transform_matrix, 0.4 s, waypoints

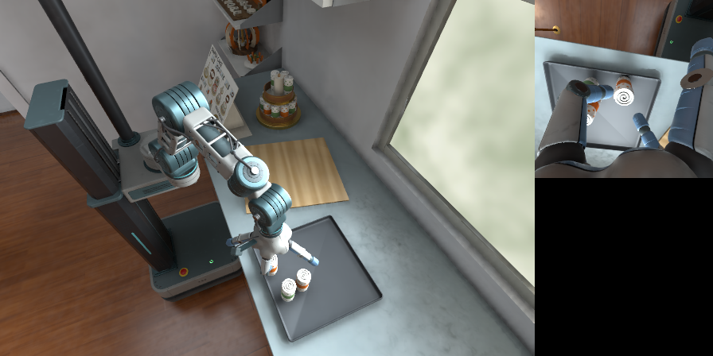R 291 -525 948, 0 0 -100, 59 81 0, 54, tips 0 -36 158, 124 0 138, 0 37 157, -124 0 138. Base. Camera 177 -813 1683, 22 59 -78, 93 -37 -2
matrix: -0.809 0.588 0.002 0.291 0.588 0.809 0.000 -0.525 -0.001 0.002 -1.000 0.948; gripper: 0.054; thumb: 0.000 -0.036 0.158; index: 0.124 0.000 0.138; middle: 0.000 0.037 0.157; ring: -0.124 0.000 0.138
base: 0.000 0.000 0.000

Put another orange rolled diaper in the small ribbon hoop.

matrix: -0.805 0.593 0.004 0.291 0.593 0.805 0.003 -0.525 -0.001 0.005 -1.000 0.916; gripper: 0.047; thumb: 0.000 -0.033 0.157; index: 0.122 0.000 0.140; middle: 0.000 0.033 0.156; ring: -0.123 0.000 0.139
base: 0.000 0.000 0.001
